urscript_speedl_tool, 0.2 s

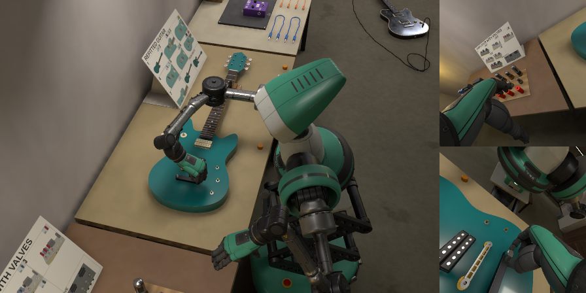R -122 1322 1054, -1 100 0, 97 1 -25, 6, tips 15 31 125, 15 62 125, 7 43 74, -10 40 66, -22 39 59. L 16 1143 625, 0 100 0, 100 0 6, 96, tips 15 12 123, 21 -106 124, 4 -106 125, -13 -107 122, -28 -104 102. Base. Camera 1400, -2 74 68, 100 3 0

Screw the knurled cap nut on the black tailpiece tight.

speedl(in_tool([-0.002, 0.002, 0.000, 0.01, -0.02, -0.12]), a=5) # right
rq_move(246) # right
set_thumb([0.002, -0.005, -0.001]) # right
set_index([0.004, -0.014, 0.000]) # right
set_middle([0.000, 0.000, 0.000]) # right
set_ring([0.000, 0.000, 0.000]) # right
set_little([0.000, 0.000, 0.000]) # right
speedl(in_tool([0.000, 0.000, 0.000, 0.00, 0.00, 0.00]), a=5) # left
rq_move(0) # left
set_thumb([0.000, 0.000, 0.000]) # left
set_index([0.000, 0.000, 0.000]) # left
set_middle([0.000, 0.000, 0.000]) # left
set_ring([0.000, 0.000, 0.000]) # left
set_little([0.000, 0.000, 0.000]) # left
set_base([0.000, 0.000, 0.00])
